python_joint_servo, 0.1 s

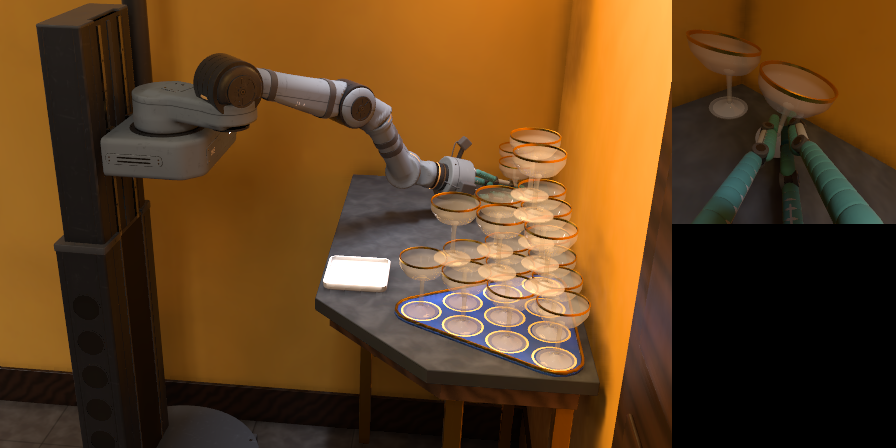R joints 21 -65 99 49 40 -51 119, 777 363 37, 87 41 -28, 43 -35 83, 15. Torso joints 819. Base. Camera 672 -1604 801, -15 90 -40, 99 17 1
arm.servo_j([0.371, -1.134, 1.725, 0.851, 0.694, -0.886, 2.082])
arm.gripper.move(0.015)
torso.move(0.819)
base.move(0.000, 0.000, 0.000)

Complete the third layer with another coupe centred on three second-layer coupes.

arm.servo_j([0.446, -1.216, 1.652, 0.928, 0.722, -0.899, 2.075])
arm.gripper.move(0.010)
